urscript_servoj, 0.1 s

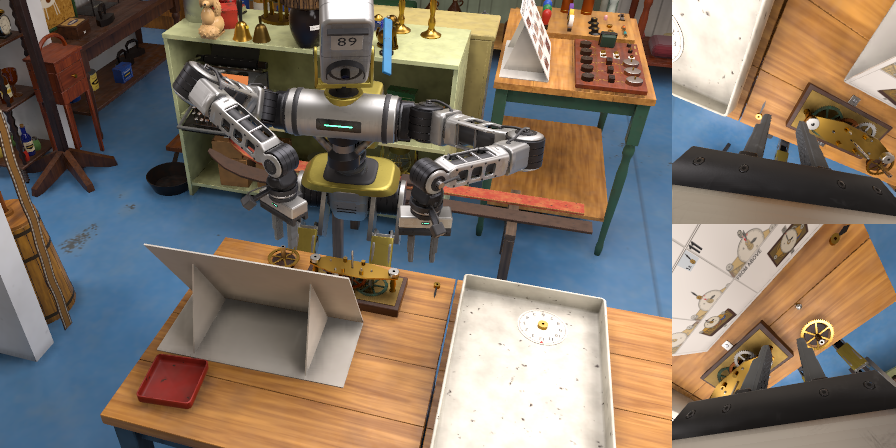R joints 128 18 -124 97 -54 69 95, 430 -64 145, 0 0 -100, -56 -83 0, 36. L joints 104 54 -94 103 100 -96 -123, 439 250 147, 0 0 -100, 14 -99 0, 36. Torso joints 304. Base. Camera 1556 278 1049, -79 -16 -59, -19 98 0
servoj([2.2254, 0.3067, -2.1613, 1.6870, -0.9510, 1.2103, 1.6614]) # right
rq_move(172) # right
servoj([1.8193, 0.9454, -1.6356, 1.7930, 1.7371, -1.6714, -2.1480]) # left
rq_move(172) # left
set_torso([0.304])
set_base([0.000, 0.000, 0.0000])

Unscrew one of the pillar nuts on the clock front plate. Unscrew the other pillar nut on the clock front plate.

servoj([2.2701, 0.1524, -2.1953, 1.6365, -0.8365, 1.1506, 2.1344]) # right
servoj([1.7906, 0.8518, -1.6079, 1.8074, 1.7432, -1.6641, -2.4570]) # left
set_torso([0.302])
